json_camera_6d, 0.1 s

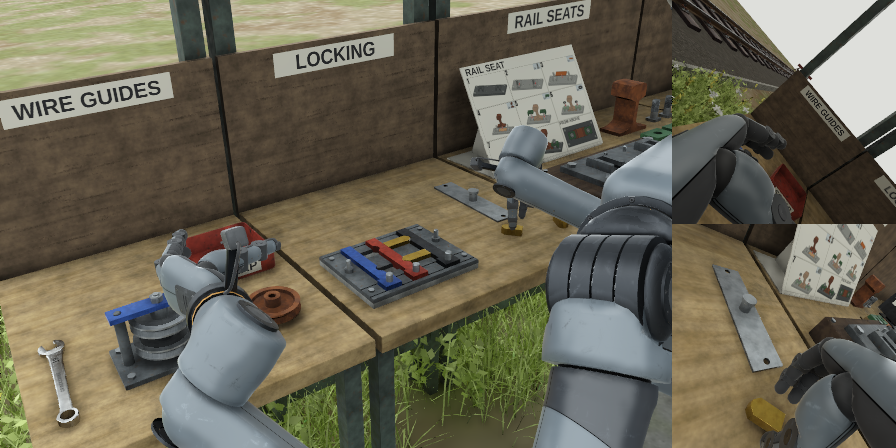R 385 -16 1378, 5 89 45, 38 -43 82, 40, tips 17 18 124, 26 75 125, 6 75 125, -13 40 66. L -133 27 761, 29 -34 89, 95 -1 -31, 96, tips 17 13 122, 29 -106 123, 6 -107 125, -18 -107 121. Base. Camera 663, -6 -89 -44
{"right": {"position": [0.385, -0.016, 1.378], "rotation": [-0.924, -0.133, 0.359, 0.380, -0.434, 0.817], "gripper": 0.040, "thumb": [0.017, 0.018, 0.124], "index": [0.026, 0.075, 0.125], "middle": [0.006, 0.075, 0.125], "ring": [-0.013, 0.040, 0.066]}, "left": {"position": [-0.133, 0.027, 0.761], "rotation": [-0.117, -0.939, -0.324, 0.950, -0.010, -0.314], "gripper": 0.096, "thumb": [0.017, 0.013, 0.122], "index": [0.029, -0.106, 0.123], "middle": [0.006, -0.107, 0.125], "ring": [-0.018, -0.107, 0.121]}, "base": [0.000, 0.000, 0.000]}

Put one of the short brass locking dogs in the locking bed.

{"right": {"position": [0.385, -0.012, 1.382], "rotation": [-0.927, -0.130, 0.352, 0.372, -0.435, 0.820], "gripper": 0.035, "thumb": [0.017, 0.021, 0.124], "index": [0.026, 0.073, 0.125], "middle": [0.006, 0.072, 0.124], "ring": [-0.013, 0.040, 0.067]}, "left": {"position": [-0.133, 0.027, 0.761], "rotation": [-0.116, -0.939, -0.324, 0.950, -0.010, -0.314], "gripper": 0.096, "thumb": [0.017, 0.013, 0.122], "index": [0.029, -0.106, 0.124], "middle": [0.006, -0.107, 0.125], "ring": [-0.018, -0.107, 0.121]}, "base": [0.000, 0.000, 0.000]}
